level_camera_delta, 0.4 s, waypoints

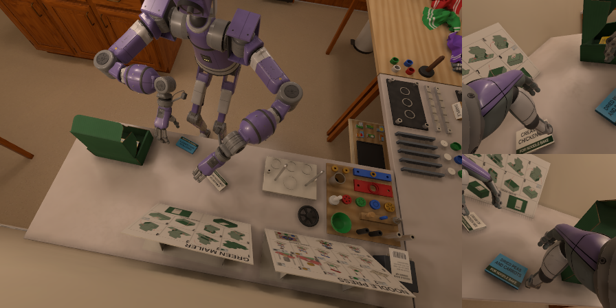R -226 907 513, 19 97 -13, -42 -3 -91, 78, tips 15 0 125, 21 93 126, 4 94 126, -13 94 122. L -70 911 344, -19 97 13, 72 4 70, 78, tips 15 0 124, 21 -93 126, 4 -93 126, -13 -94 121. Base. Camera 1826, 5 91 42, 100 -5 0

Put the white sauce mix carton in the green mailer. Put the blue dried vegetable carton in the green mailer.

R557531486499508500499t500500500i500500500m500500500r500501500 L555528475500504499501t500500500i500500500m500500500r500501500 B500500500
